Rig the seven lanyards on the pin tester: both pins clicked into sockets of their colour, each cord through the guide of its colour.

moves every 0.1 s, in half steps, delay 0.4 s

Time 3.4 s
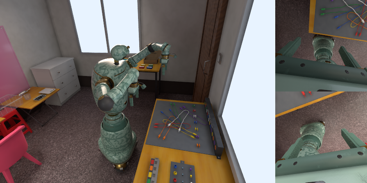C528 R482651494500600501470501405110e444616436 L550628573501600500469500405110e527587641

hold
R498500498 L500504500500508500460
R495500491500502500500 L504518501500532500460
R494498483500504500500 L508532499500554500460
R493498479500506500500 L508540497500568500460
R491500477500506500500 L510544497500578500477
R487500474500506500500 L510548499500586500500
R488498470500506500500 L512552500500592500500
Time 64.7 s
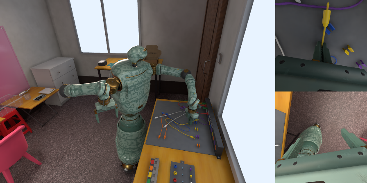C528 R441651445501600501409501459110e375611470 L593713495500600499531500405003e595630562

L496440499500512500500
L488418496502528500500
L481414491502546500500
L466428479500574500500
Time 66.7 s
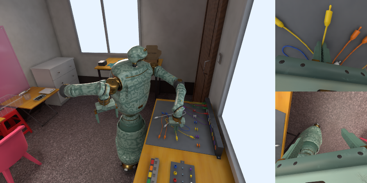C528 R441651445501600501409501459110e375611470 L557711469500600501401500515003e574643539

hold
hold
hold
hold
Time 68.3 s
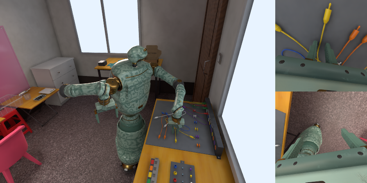C528 R441651445501600501409501459110e375611470 L556710469500600500402500518020e574643539

L625492543489420490500
L633494546487416490500
L635494548485416492500
L623496545485426494500
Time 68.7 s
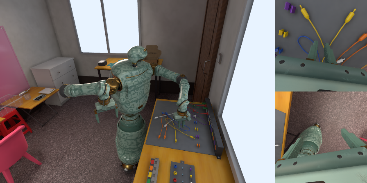C528 R441651445501600501409501459110e375611470 L570701474505600498401505487020e583634546

L612500539487440494500
L594510533489454494500
L575518526492466497500
L544514516496482497500
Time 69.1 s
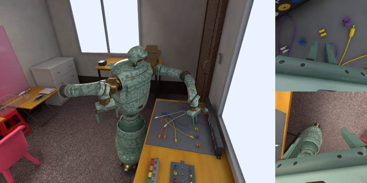C528 R441651445501600501409501459110e375611470 L599699483514599494428506431020e593631559

L517504506
hold
hold
L496520499498496500500e499502494
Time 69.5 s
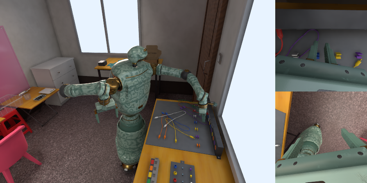C528 R441651445501600501409501459110e375611470 L620701491519598492458501409020e596633566

L496540499498492500500
L498542500500494500500
L500536500
L498528500
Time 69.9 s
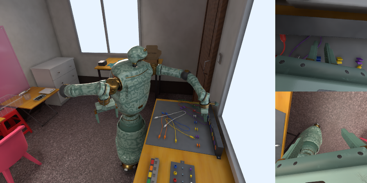C528 R441651445501600501409501459110e375611470 L622702492520598492460500408020e596633566

L498518500
hold
L500502502
hold
